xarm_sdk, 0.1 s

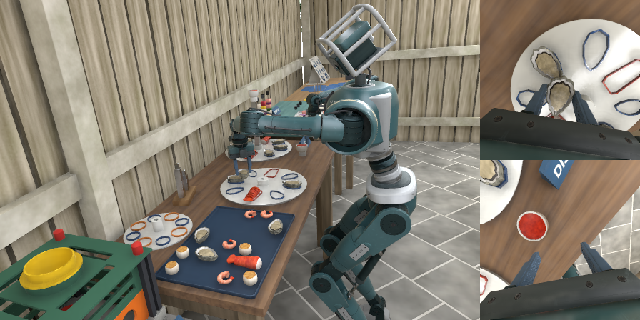R 276 -377 869, 1 2 -100, -70 -71 -2, 78. L 513 33 854, 0 0 -100, -82 -58 0, 48. Base. Camera -68 1366 1446, 38 -86 -35, -92 -37 -10
right.set_servo_cartesian([275.6, -377.5, 868.6, -179.0, 0.3, -44.4])
right.set_gripper_position(603)
left.set_servo_cartesian([513.4, 32.8, 854.5, 179.7, -0.1, -54.6])
left.set_gripper_position(371)
base.move(0.0, 0.0, 0.0)

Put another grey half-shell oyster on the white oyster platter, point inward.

right.set_servo_cartesian([275.4, -377.3, 869.3, -179.0, 0.3, -44.4])
left.set_servo_cartesian([518.6, -18.8, 854.6, 179.8, -0.3, -51.3])
left.set_gripper_position(334)
base.move(-0.1, 0.0, 0.0)
